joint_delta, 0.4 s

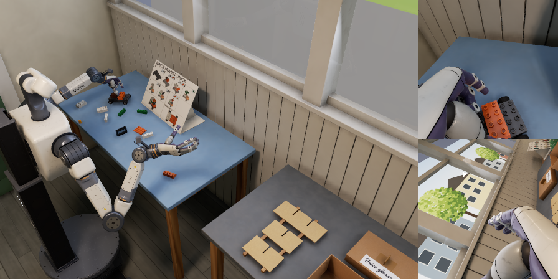R joints 1 28 22 137 -26 -52 140, 480 -470 367, 93 -1 36, -2 -100 1, 96, tips 15 -12 123, 21 106 124, 4 106 125, -13 107 122, -28 104 102. L joints 34 50 -18 87 41 -66 59, 660 441 84, 29 -34 -90, -76 -65 0, 50, tips 15 -3 124, 16 -91 126, 7 -43 74, -10 -41 65, -22 -39 59. Torso joints 579. Base. Camera -291 -1488 1410, 51 57 -65, 74 -67 -2

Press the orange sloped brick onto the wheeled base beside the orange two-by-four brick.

R499500502499501502501500 L500500499501499499501500t500500500i500500500m500500500r500500500l500500500 B500485500
